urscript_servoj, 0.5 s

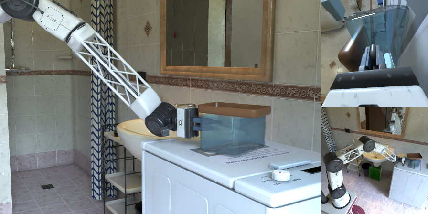R joints 33 9 61 65 -134 56 60, 801 -650 920, 34 -94 1, 1 -1 -100, 12. Camera 96 -1581 1119, 49 86 -12, 87 -50 0
servoj([0.5827, 0.1496, 1.0731, 1.1359, -2.3352, 0.9794, 1.0410])
rq_move(223)

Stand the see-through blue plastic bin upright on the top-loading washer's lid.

servoj([0.5827, 0.1505, 1.0735, 1.1355, -2.3354, 0.9797, 1.0419])
rq_move(169)
